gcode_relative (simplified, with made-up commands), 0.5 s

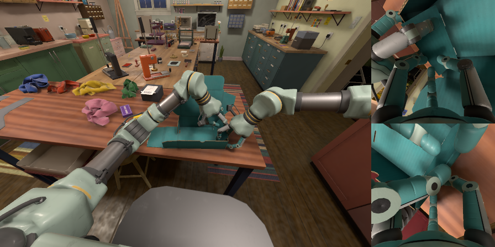R 488 -112 32, 6 40 -92, 17 -91 -39, 41, tips 0 -32 147, 24 14 146, -23 14 146. L 545 -89 79, 8 -58 -81, -11 80 -58, 23, tips 0 18 147, 15 -14 147, -15 -14 147. Base. Camera 105 11 466, 73 11 -68, 14 -99 0

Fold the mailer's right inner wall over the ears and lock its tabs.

T1 G91 G1 X0.2 Y-0.3 Z-0.2 A0.0 B0.0 C0.0 S34.1
T1 M100 (thumb) 0.0 3.2 -0.4
T1 M100 (index) -1.6 -1.1 0.0
T1 M100 (middle) 2.0 -1.2 -0.4
T2 G91 G1 X0.0 Y0.0 Z0.0 A0.0 B0.0 C0.0 S7.6
T2 M100 (index) -0.2 4.5 -1.2
T2 M100 (middle) -0.5 5.4 -1.8
